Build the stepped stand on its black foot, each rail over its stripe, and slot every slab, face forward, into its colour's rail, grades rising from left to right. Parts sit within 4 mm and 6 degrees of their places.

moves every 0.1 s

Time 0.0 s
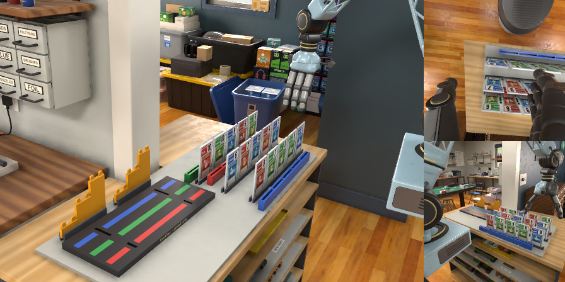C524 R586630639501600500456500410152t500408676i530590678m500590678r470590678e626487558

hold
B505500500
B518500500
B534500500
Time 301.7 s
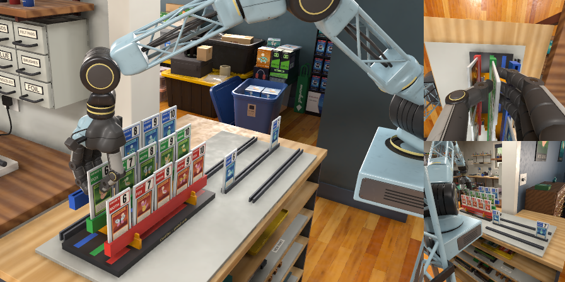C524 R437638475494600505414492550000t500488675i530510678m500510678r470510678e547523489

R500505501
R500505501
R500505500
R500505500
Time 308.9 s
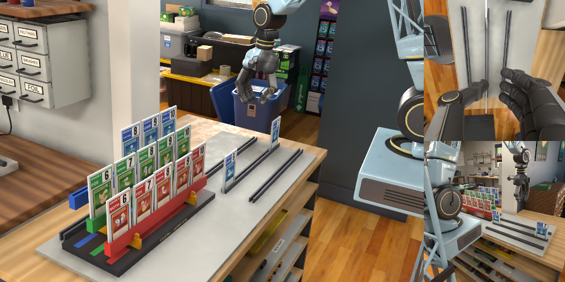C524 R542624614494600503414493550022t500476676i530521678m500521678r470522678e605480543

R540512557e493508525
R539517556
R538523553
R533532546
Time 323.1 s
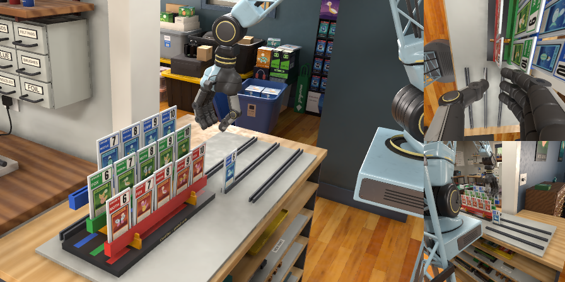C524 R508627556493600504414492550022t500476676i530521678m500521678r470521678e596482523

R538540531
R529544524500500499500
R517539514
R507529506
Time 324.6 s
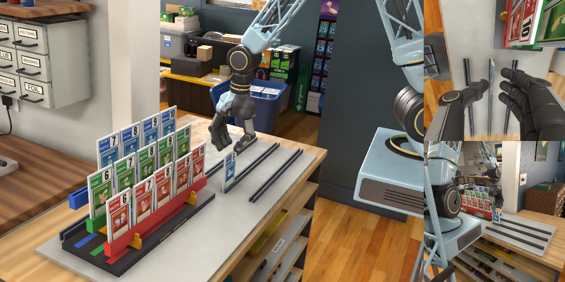C524 R519647564494600503414493550022t500476676i530521678m500521678r470521678e587486530

R501511501
R501523502500501500500t500503500i500498500m500498500r500499500
R501536502t500505500i500495500m500495500r500495500
R500541501t500508497i500496499m500496499r500496499
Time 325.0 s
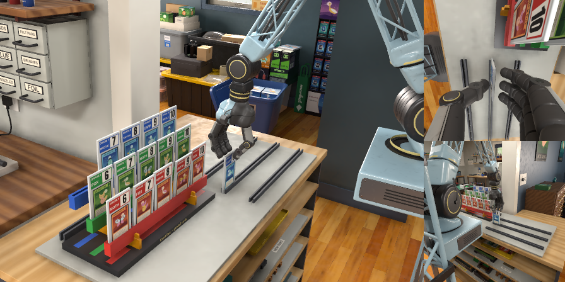C524 R519656565494600503414493551018t500478676i530520678m500520678r470520678e580490533

R500536500t500502500i500499500m500499500r500499500
R500525501t500503500i500497500m500497500r500498500
R501512500t500503501i500496500m500496500r500496500
Rt500504500m500495500r500496500
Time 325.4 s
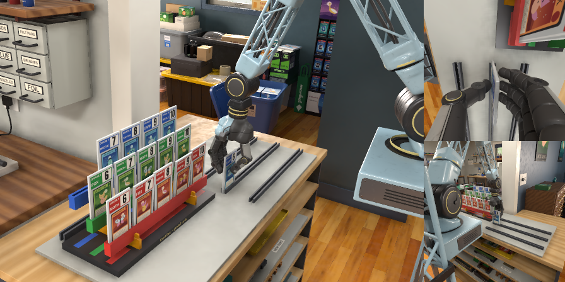C524 R519668565494600503414493551010t500483676i530516678m500516678r470517678e572496536

Rt500505500i500495500m500495500r500496500
Rt500505500i500496500m500495500r500496500
Ri500496500m500495500r500496500
Rt500501500i500499500m500499500r500499500
R500500500t500513494i500494498m500493497r500494498
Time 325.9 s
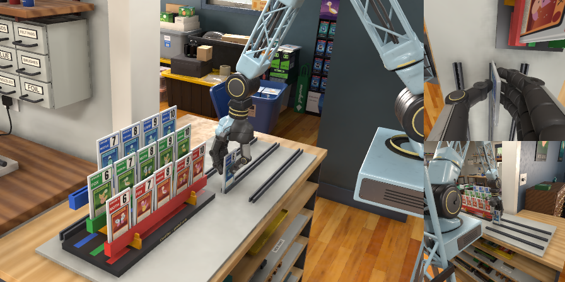C524 R519667565494600503414493551003t500486677i530512678m500512679r470513678e572495536

Rt500524487i500488495m500488494r500489495
Rt500530483i500484493m500484492r500485493
hold
Rm500483493r500485494
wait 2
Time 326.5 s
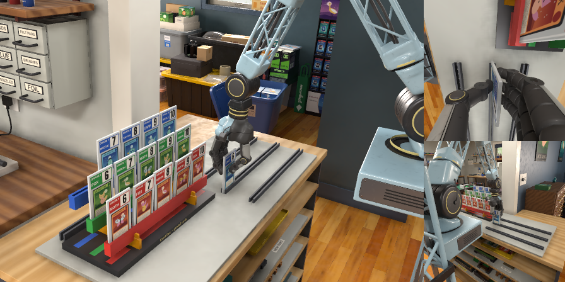C524 R519667565494600503414493551000t500488675i530511678m500511678r470511678e572495536

hold
hold
R501499500
hold
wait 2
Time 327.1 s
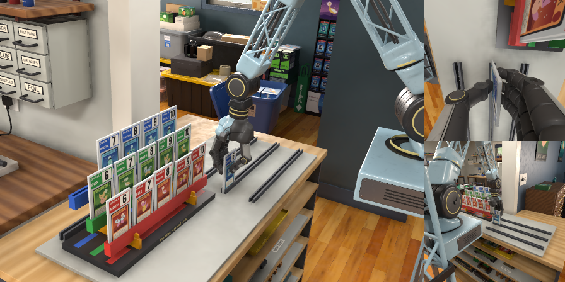C524 R520667565494600503414493550000t500488675i530510678m500511678r470511678e572495536

R500489500
R500475500
R500457498
R498444497
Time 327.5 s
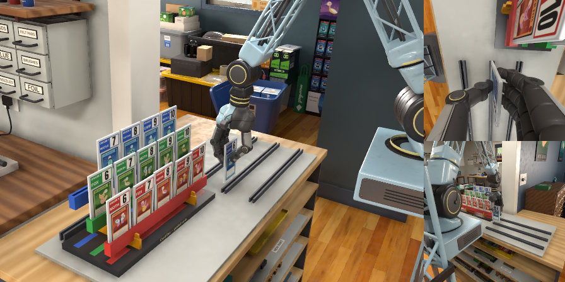C524 R519654564493600503414493551000t500488675i530510678m500511678r470511678e580490533

R494435495
R490433491
R485433486
R481435483
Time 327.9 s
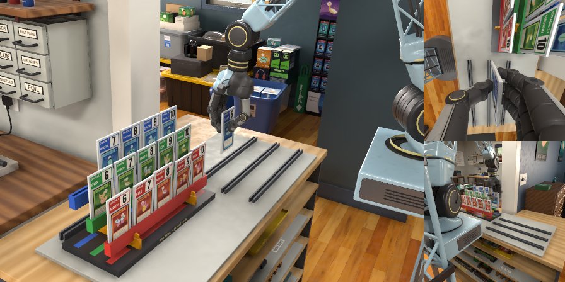C524 R514626560493600504414492551000t500488675i530510678m500511678r470511678e598481526

R476439478
R470443473
R464449467
R460454463e494502487
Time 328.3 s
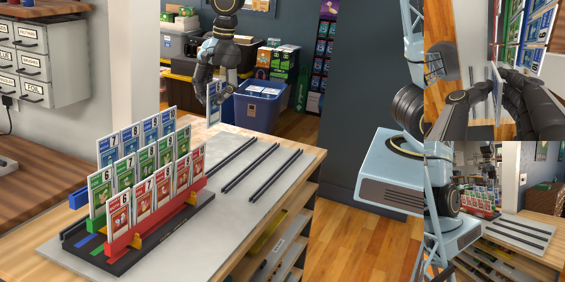C524 R501603549494600504414493551000t500488675i530510678m500511678r470511678e605478522

R457461461
R454467458
R451475456501500500500
R450480454
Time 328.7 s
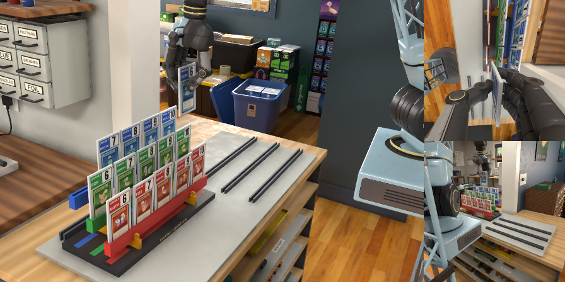C524 R481590532494600505414492551000t500488675i530510678m500511678r470511678e597481517

R449484453500500501500
R449487453
R449488453
R448489453500500501500
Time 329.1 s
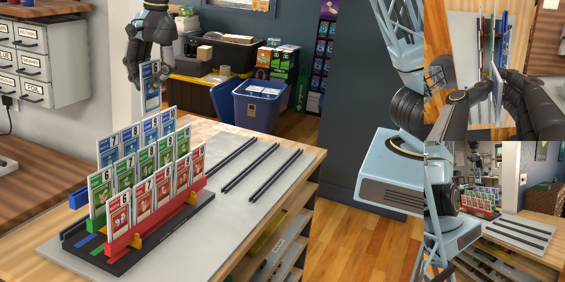C524 R459584512494600505414492551000t500488675i530510678m500511678r470511678e580490510

R448490453i500484492r500485493
R450492455
R453496457
R457500460e458539491
